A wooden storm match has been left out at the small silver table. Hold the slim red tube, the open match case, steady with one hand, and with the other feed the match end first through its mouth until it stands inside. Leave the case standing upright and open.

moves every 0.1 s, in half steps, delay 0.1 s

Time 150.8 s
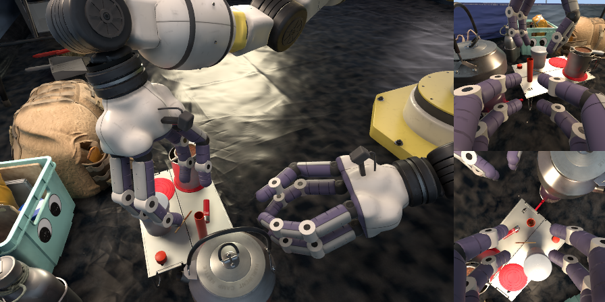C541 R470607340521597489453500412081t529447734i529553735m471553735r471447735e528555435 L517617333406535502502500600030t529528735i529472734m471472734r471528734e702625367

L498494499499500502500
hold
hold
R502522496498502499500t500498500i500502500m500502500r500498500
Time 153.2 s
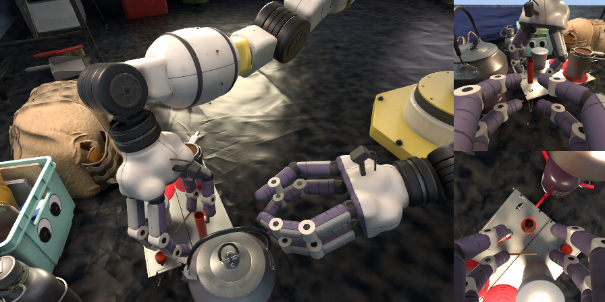C541 R470632339522597488453500412084t529445734i529555735m471555735r471445734e532562435 L517616332406534502502500600030t529528735i529472734m471472734r471528734e701626366

R501504503
hold
R500506500
hold
hold
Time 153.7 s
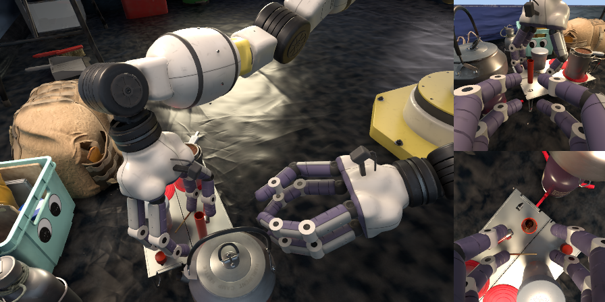C541 R470632339521597488453500412084t529445734i529555735m471555734r471445734e532562435 L517616332406534502502500600030t529528735i529472734m471472734r471528734e701626366

hold
R499504502t500502500i500497500m500498500r500502500
Rt500505499i500493499m500493499r500507499
Rt500507499i500489498m500489499r500511499
Rt500508499i500489498m500488498r500512498
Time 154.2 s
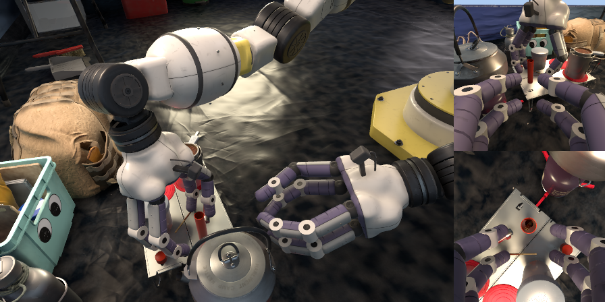C541 R470632339521597488453500412079t529447734i529552735m471553734r471447734e532562435 L517616332406534502502500600030t529528735i529472734m471472734r471528734e701626366

Rt500507500i500491499m500490499r500510499
Ri500495500m500495500r500505500
R500500500t500506500i500494500m500494500r500506500
Rt500504500i500496500m500496500r500504500
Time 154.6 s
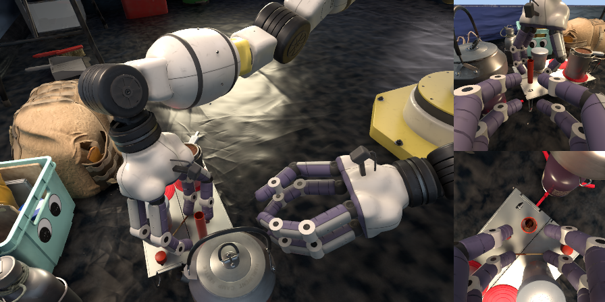C541 R470633339521597488453500412058t529456734i529540733m471541733r471459733e532562435 L517616332406534502502500600030t529528735i529472734m471472734r471528734e701626366

Rt500506499i500493499m500493499r500507499
Rt500504500i500496500m500496500r500504500
Rt500505499i500495499m500494499r500506499
Ri500496500m500493499r500507499
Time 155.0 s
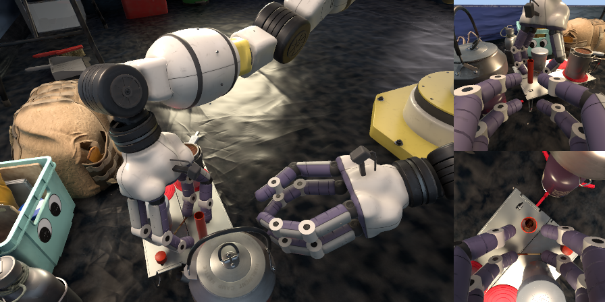C541 R470633339522597488453500412046t529463733i529534732m471537733r471462733e532562435 L517616332406534502502500600030t529528735i529472734m471472734r471528734e701626366

hold
Rt500501500i500498500
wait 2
Rt500497502i500503502m500500501r500500501
Rt500500501i500499501m500496500r500504500
Rt500503499i500494499m500492498r500508498
Rt500505499i500492498m500491498r500509498
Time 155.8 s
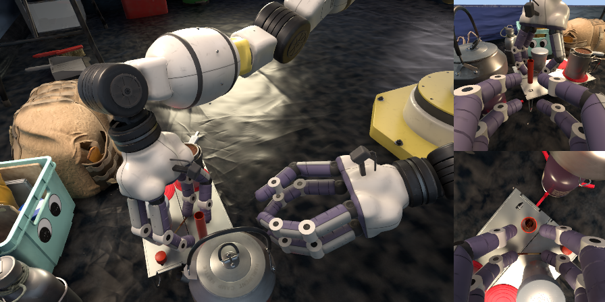C541 R470632339521597488453500412042t529464734i529532734m471537734r471463734e532562435 L517616332406534502502500600030t529528735i529472734m471472734r471528734e701626366

R502500501t500498502i500507502m500500501r500501501
R502498501t500496502
R500496500i500509502r500501501
R500492500m500499500r500501500
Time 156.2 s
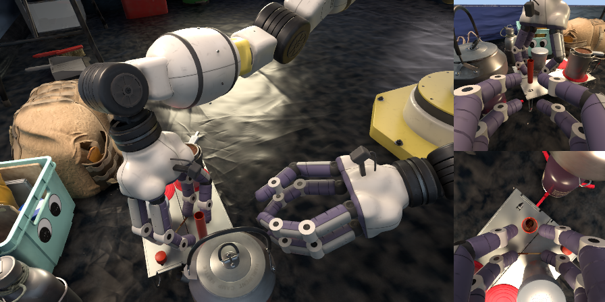C541 R470632340521597488453500412042t529465735i529533734m471537735r471463735e532562436 L517616332406534502502500600030t529528735i529472734m471472734r471528734e701626366

R501488498
R500486496
R500484496
R501484498
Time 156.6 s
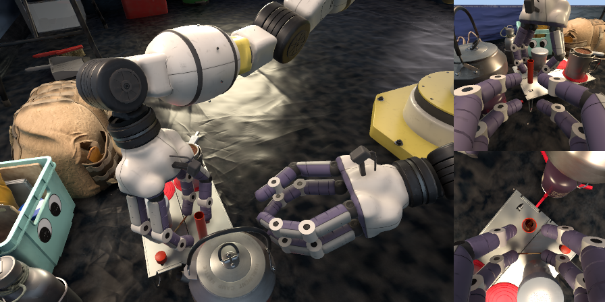C541 R470630339521597488453500412046t529464735i529536735m471537735r471463735e532562435 L517616332406534502502500600030t529528735i529472734m471472734r471528734e701626366

R501488498
Rm500499499
hold
Rr500501499
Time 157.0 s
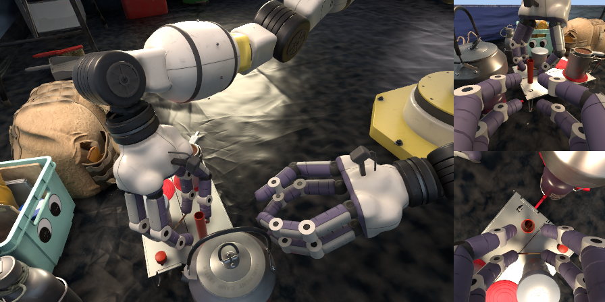C541 R470628339522597488453500412047t529464735i529536735m471537735r471463735e531561435 L517616332406534502502500600030t529528735i529472734m471472734r471528734e701626366

hold
R500488500m500498500
R499468497
R497446496
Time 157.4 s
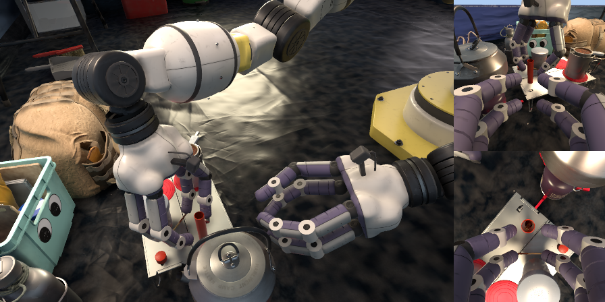C541 R470627339522597488453500412047t529464735i529536735m471537734r471463734e531561435 L517616332406534502502500600030t529528735i529472734m471472734r471528734e701626366

R499436497
R501432498501502498500
R498430499501504498500
R494442499501512498500
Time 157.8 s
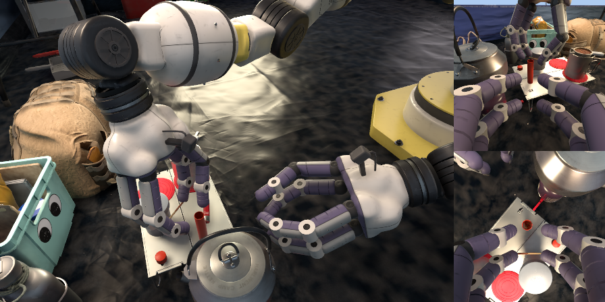C541 R470614338521597488452499412047t529464735i529536735m471537735r471463734e530557434 L517616332406534502502500600030t529528735i529472734m471472734r471528734e701626366

R489470504503524499500r500502500
R487496504503532499500
R485504504501536498500
R483500503500536500500m500497499
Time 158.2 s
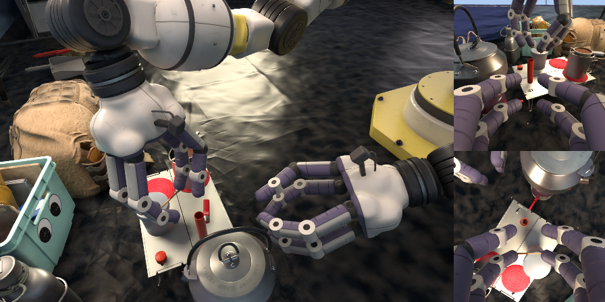C541 R468606338519597486439500421047t529464735i529536735m471537735r471463735e529556434 L517616333406535502502500600030t529528735i529472734m471472734r471528734e702626366

R485500504500536500500
R485502504500536500500r500503499
R485502504500536500500
R485502504501534503500
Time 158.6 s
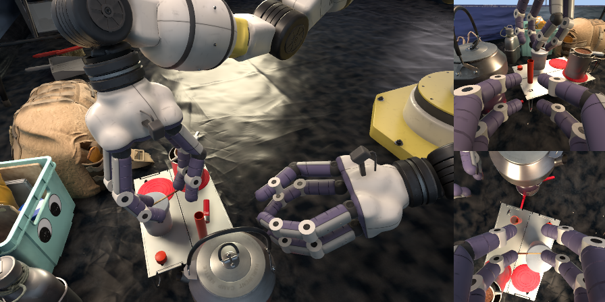C541 R464606339515597480419501441047t529464735i529536735m471536734r471463735e531560435 L517616332406534502502500600030t529528735i529472734m471472734r471528734e701626366

R485500504501532503500
R487504503500530500500
R487508503500528500500
R493514501502518501500
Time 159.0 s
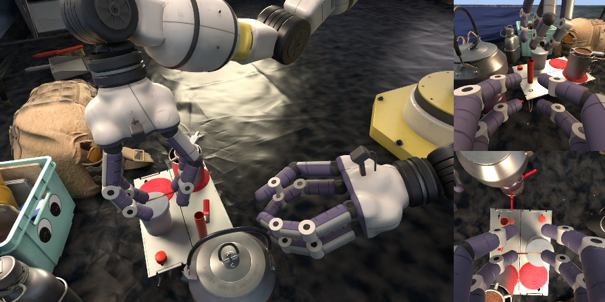C541 R461606340509597477407501463047t529464735i529536735m471537734r471463735e533564436 L517616332406534502502500600030t529528735i529472734m471472734r471528734e701626366

R497522501502508501500r500504499
R500524500
R500518500
R500508500m500497500
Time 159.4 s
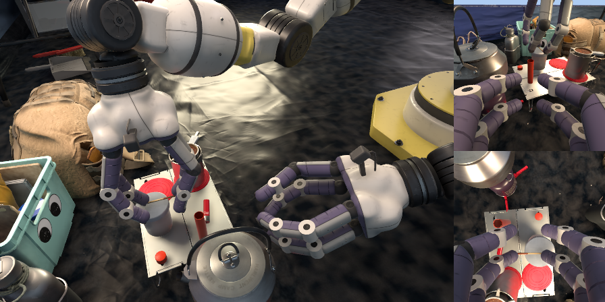C541 R460610340508597477404501472047t529464735i529536735m471537734r471463735e534566436 L517616332406534502502500600030t529528735i529472734m471472734r471528734e701626366

R500504500
Rr500504499
Rr500504499
Rt500496500i500504500m500500499r500500499
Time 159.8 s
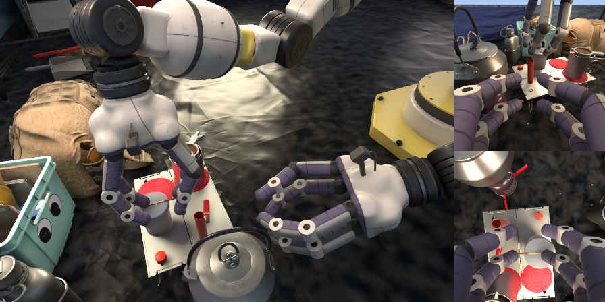C541 R460612340507597477404501472047t529464735i529536735m471537735r471463735e534567436 L517616332406534502502500600030t529528735i529472734m471472734r471528734e701626366

Rm500501499r500499499
hold
Rm500502500r500498500
Rt500495500i500505500m500507500r500493501
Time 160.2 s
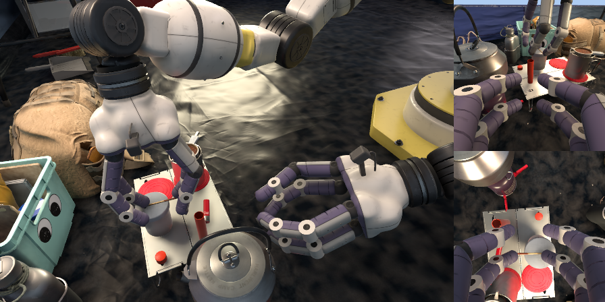C541 R460612340507597477404501472054t529460735i529539735m471537734r471463734e534567436 L517616332406534502502500600030t529528735i529472734m471472734r471528734e701626366

Ri500505500r500493501
hold
hold
hold
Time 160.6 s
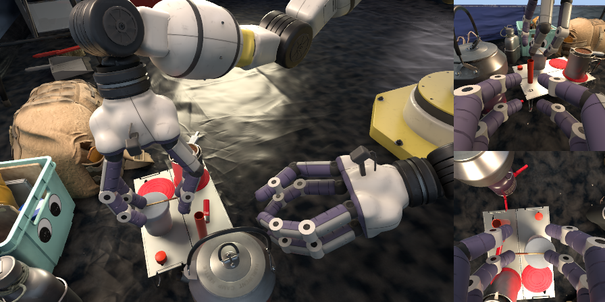C541 R460612340507597477404501472064t529455735i529544735m471544734r471456735e534567436 L517616332406534502502500600030t529528735i529472734m471472734r471528734e701626366

hold
R500496500
R500490500
R500482500
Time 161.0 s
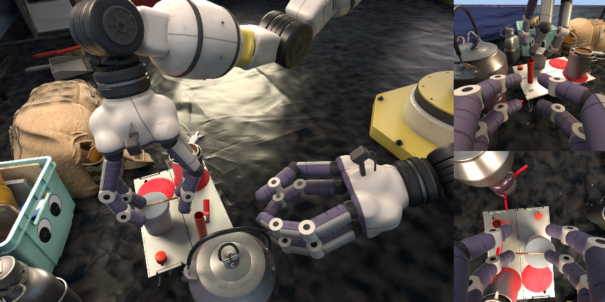C541 R460611340507597477404501472064t529455735i529545735m471544734r471456735e534567436 L517616332406534502502500600030t529528735i529472734m471472734r471528734e701626366

R500480500
R500486500502492505500
R501492498504484509500t500505500i500495500m500496500r500505500
R504496500505478512500
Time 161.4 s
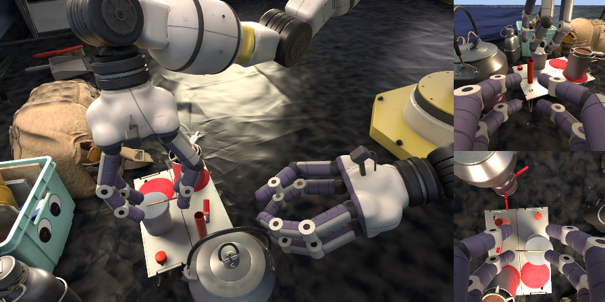C541 R460608340505598479406498466062t529456735i529544735m471544734r471457735e534565436 L517616332406534502502500600030t529528735i529472734m471472734r471528734e701626366

R505494503506472514500t500510500i500489500m500490500r500510500
R506496505505470516500t500502499i500496499m500497499r500503499
R509498504507468517500t500504499i500494499m500494499r500506499
R513500506507468517500t500509500i500495500m500492500r500509500
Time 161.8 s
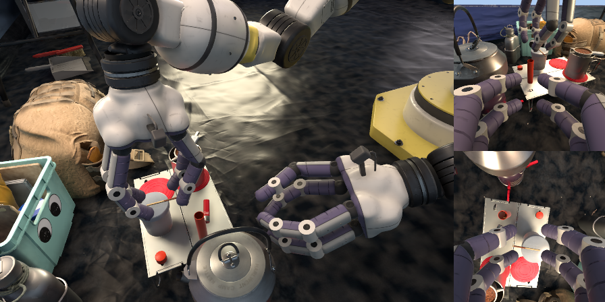C541 R460607341498599483415489449047t529463734i529536734m471537734r471464734e533567438 L517616333406534502502500600030t529528735i529472734m471472734r471528734e701626366

R514500507507468517500t500510501i500489501m500490501r500511501
R514502512507470517500t500511501i500489501m500490501r500511501
R515504510507470517500t500505500i500489500m500489500r500505500
R517504511507470517500t500506500m500495500r500506500
